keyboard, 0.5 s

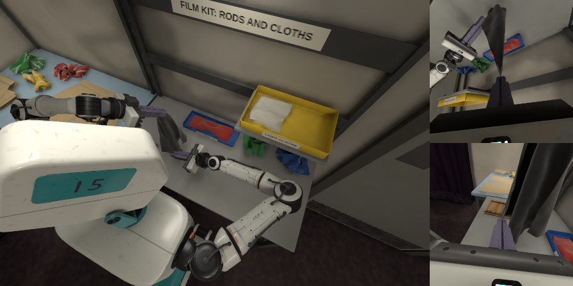R -209 852 421, -82 43 37, 41 0 91, 2. L -212 603 479, 59 67 45, -62 2 79, 2. Base. Camera 973, -1 87 49, 100 1 0

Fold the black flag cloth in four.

R> d14 r2 s12 k2 l3 x2 L> a6 f4 s3 k2 q6 x2
